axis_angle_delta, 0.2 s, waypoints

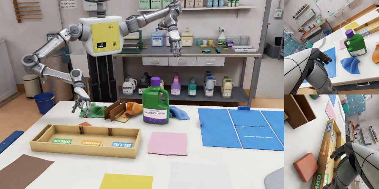R 613 -363 114, 24 -50 -83, 88 47 -3, 83, tips 11 2 134, 26 101 136, 7 100 135, -10 44 71. L 543 336 364, 0 0 -100, -97 26 0, 104, tips 9 10 133, 25 -112 135, 7 -113 135, -11 -113 131. Base. Camera 1878 -572 746, -82 40 -40, 45 89 -4

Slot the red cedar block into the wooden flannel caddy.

right position: -0.4 1.5 -1.3; rotation: -0.63 -0.31 -0.71 6.3; gripper: 9.1; thumb: -0.1 -0.4 0.0; index: 0.0 0.4 0.0; middle: 0.0 0.4 0.0; ring: 0.0 0.0 0.0
left position: 0.0 0.0 0.0; middle: 0.0 0.0 0.0
base: 0.0 0.0 0.0
